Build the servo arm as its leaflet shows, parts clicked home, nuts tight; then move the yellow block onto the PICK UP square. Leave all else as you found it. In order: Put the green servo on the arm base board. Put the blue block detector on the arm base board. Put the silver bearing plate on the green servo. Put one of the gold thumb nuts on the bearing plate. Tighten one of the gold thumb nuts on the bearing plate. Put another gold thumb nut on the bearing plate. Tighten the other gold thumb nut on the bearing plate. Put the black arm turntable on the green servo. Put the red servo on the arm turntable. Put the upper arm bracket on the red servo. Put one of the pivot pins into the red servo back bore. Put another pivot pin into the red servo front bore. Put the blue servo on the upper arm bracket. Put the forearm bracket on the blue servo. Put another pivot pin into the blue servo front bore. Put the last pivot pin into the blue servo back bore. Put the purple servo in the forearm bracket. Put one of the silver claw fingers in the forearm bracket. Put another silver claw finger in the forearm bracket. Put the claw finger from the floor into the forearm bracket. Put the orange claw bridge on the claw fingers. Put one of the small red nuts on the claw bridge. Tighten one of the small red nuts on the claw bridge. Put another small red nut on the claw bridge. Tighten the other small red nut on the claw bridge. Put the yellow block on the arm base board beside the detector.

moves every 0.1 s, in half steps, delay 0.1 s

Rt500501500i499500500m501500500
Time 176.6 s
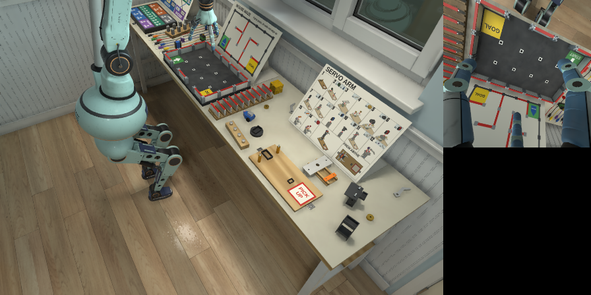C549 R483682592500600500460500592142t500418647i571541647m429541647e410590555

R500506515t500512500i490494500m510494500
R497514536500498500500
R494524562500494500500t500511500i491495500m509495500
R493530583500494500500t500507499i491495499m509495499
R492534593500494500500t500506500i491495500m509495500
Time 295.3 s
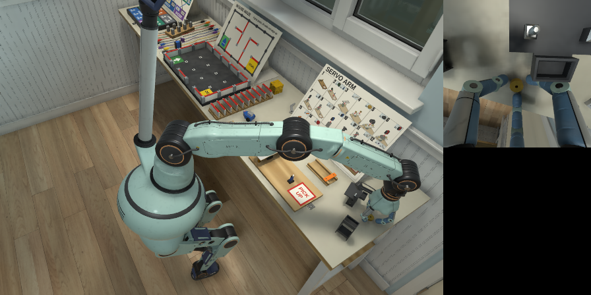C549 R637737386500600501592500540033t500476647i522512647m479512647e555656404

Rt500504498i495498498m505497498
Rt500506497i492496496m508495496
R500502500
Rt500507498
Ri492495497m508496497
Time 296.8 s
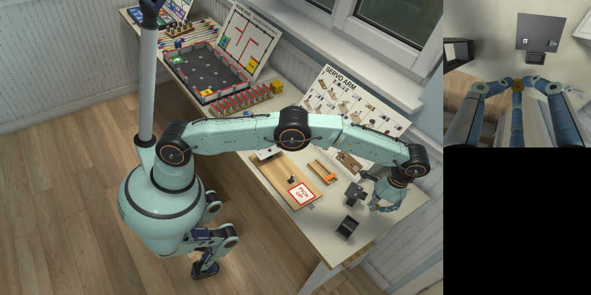C549 R635719387500600501588500547019t500483647i516509647m485509647e552646405

R426478549500440500500
R416490556500430500500
R410496559500426500500
R410500559501426502500
R408500560501426502500
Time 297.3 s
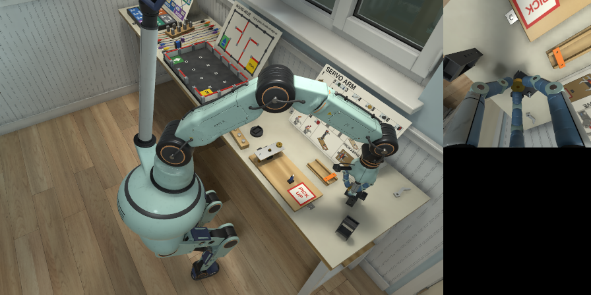C549 R616714400500600501552499585019t500483647i516509647m485509647e536619415

R410500559499426502500
R410498559499426502500
R410498559501424502500
R410500559501424502500
R410500559501426502500
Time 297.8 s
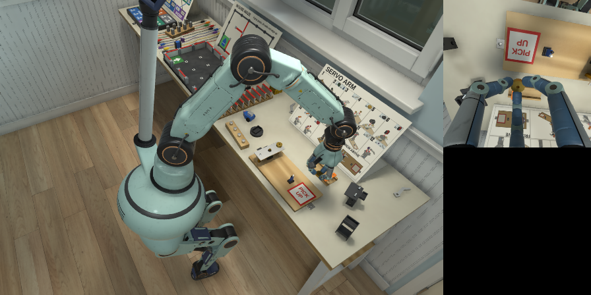C549 R589714417500600499476500597019t500483647i516509647m485509647e519603424

R410498559501426502500
R410498559501424502500
R410500559501424502500
R412500557501426502500m508497496
R412498557501426502500
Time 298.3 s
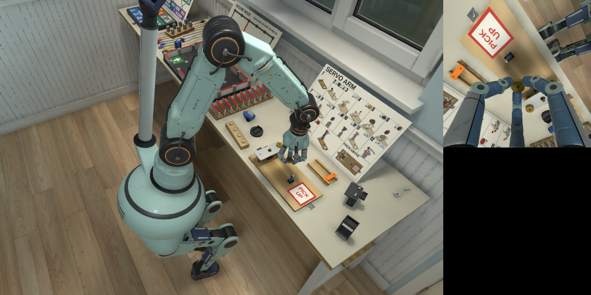C549 R564714434500600499418501557019t500483647i516509647m485509647e501594429

R414498556502430501500
R421500552502434501500
R439504541501448502500
R458510530501464502500
R479524516501482502500
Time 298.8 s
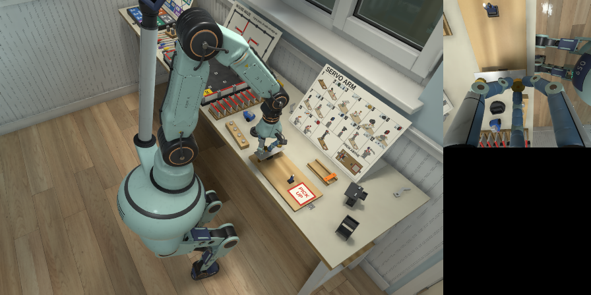C549 R543714447500600499400500502019t500484647i516509647m485509646e486589428

R493532506
R500532500
R500524500502500499500
R500512500
R500504500500500500500
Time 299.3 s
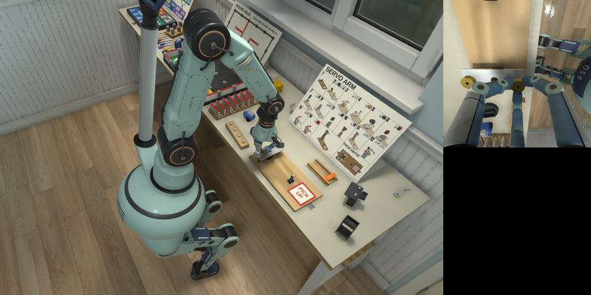C549 R542721448500600499400500497019t500484647i516509647m485509646e490590430

hold
hold
hold
R500498500498502499500
R501500502496502499500
R501504502
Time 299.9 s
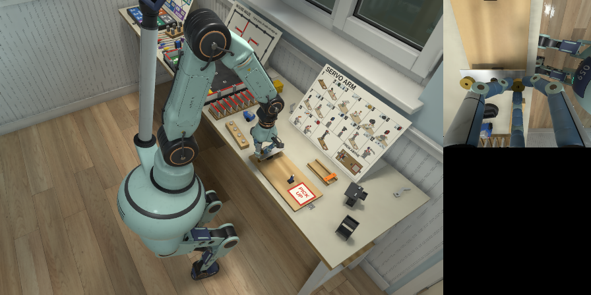C549 R542721448500600499400500497019t500484647i516509647m485509646e490590430

R502506499
R500508500
R500508500t500505498i491495496m507496498
R500506500
hold
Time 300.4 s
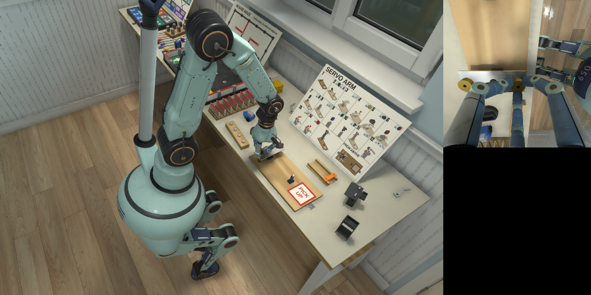C549 R542723448500600497400500498019t500484647i517509647m485510647e492591431

hold
R498502499502550499500
R498502499504598499500
R498502499502614499500
R498502501500618500500i490497496m506496497
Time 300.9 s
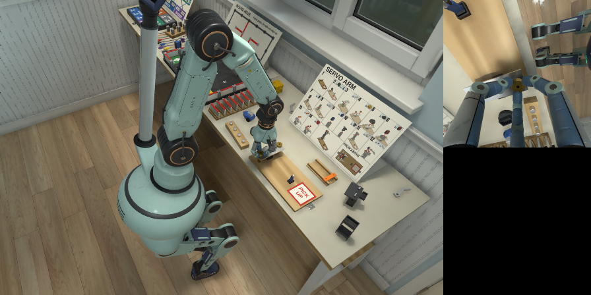C549 R541723448500600499406500533019t500483647i517508647m485509647e492591431

R498502501500618500500
R498502501500616500500
R498502501501616502500
R498502501501616502500
R499502502500618500500
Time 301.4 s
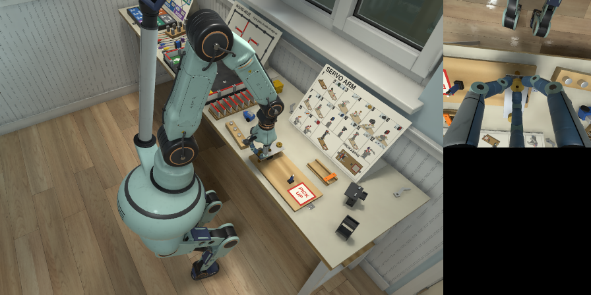C549 R541723448499600500498500600019t500482647i516508647m485508647e492591431

R499502502500618500500
R501502502500618500500
R501502502500616500500
R501502502500616500500
R501502502500618500500
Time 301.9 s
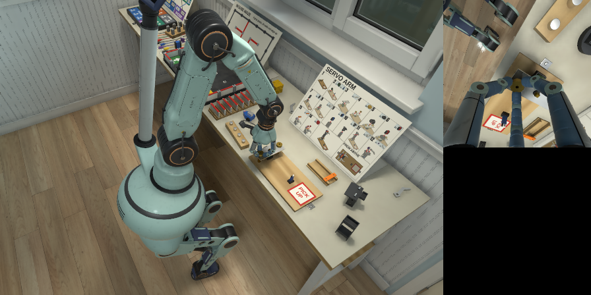C549 R541723448500600501588500547019t500482647i515508647m484508647e492591431

R501502502500616500500
R501500502500618500500
R501500502500616500500
R500502500500616500500i492496496
R500502500500618500500
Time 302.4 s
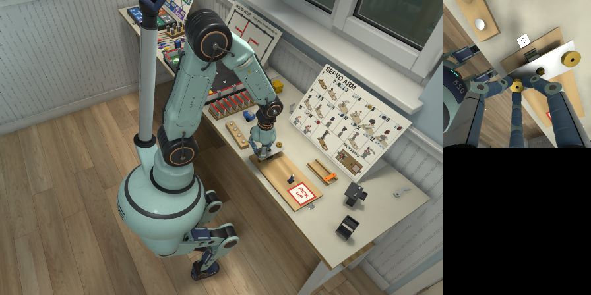C549 R541723448500600501582500442019t500483647i515509647m484508647e491590430

R500500500499616498500
R500500500499616498500
R500502500500618500500
R502502499500618500500
R500500500500616500500
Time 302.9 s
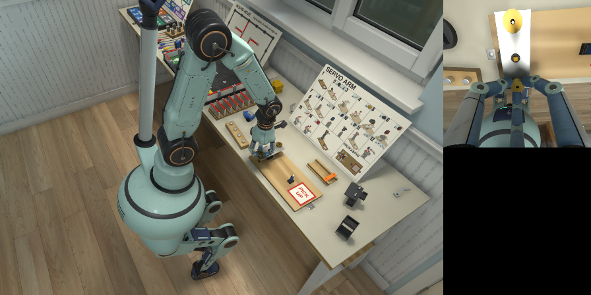C549 R541723448501600500484500401019t500483647i516508647m484509647e491590430

R500500500500614500500
R500502500500608500500
R500500500500568500500
R500500500500524500500t500505498i494497497m506497497
R500502500498504501500t500502499i498499499m502499499
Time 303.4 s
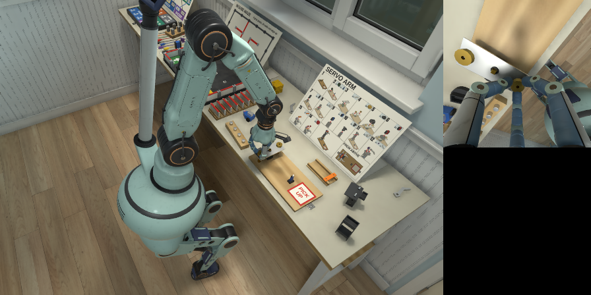C549 R541723448501600500416500446019t500483647i516509647m485509647e491590431

Rt500499500i501501500m499501500
R500500500500500500500t500496500i503502500m497502500
Rt500495500i504503500m495503500
Ri503502500m496502500
Rt500497500i501501500
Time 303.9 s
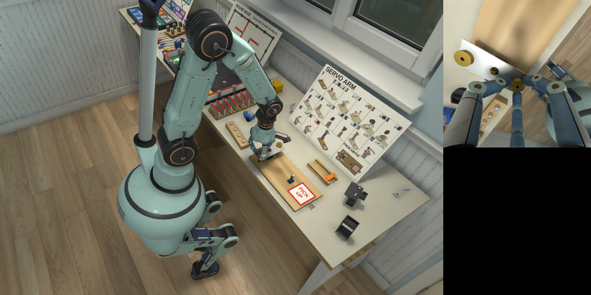C549 R541723448501600499415500447026t500479647i519510647m482510647e491591431

Rm499500500
hold
Rm501500500
Rt500501500
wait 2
R500488500
R500478500500492500500
R499484498500450500500
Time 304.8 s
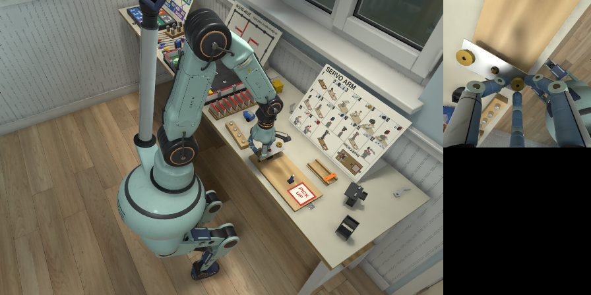C549 R541721448501600499416500446029t500478647i520511647m480512647e491590430

R499496498500406500500t500506500i495498500m505497500
R500500500500386500500
R501500502500384500500i495497500m505497500
R500500500500382500500t500504498i496498498m504497498
R500500500500380500500t500509496i490494495m511493494
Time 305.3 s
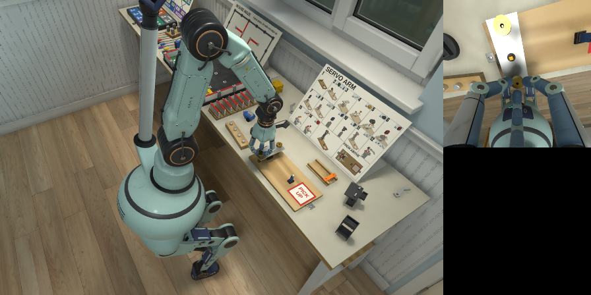C549 R541720448501600500492500400019t500483647i515509647m485509647e489590430

R500500500501382502500t500501500i499499500m501499500
R500500500501382502500t500498501
R500500500500382500500
R500500500502382499500
R500500500502382499500m499501500
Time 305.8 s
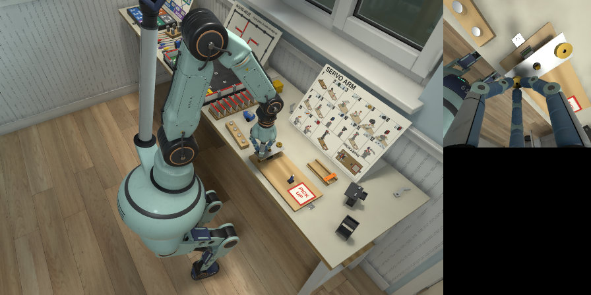C549 R541720448501600501586500449014t500484646i513507646m487507647e489590430

R500500500500382500500
R500500500500382500500
R500500500500380500500
R500500500500382500500
R500500500500380500500
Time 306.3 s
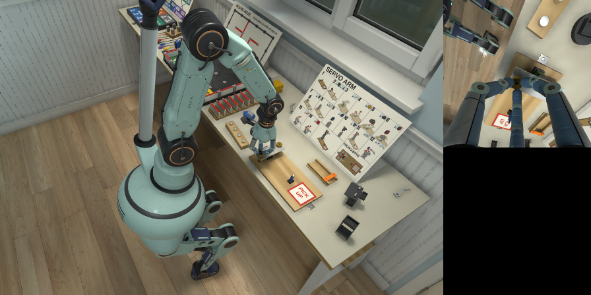C549 R541720448500600501583500555015t500484646i513508646m487508646e489590430

R502500499500382500500
R500500500500382500500
R500500500500382500500
R500500500500382500500
R500500500500382500500
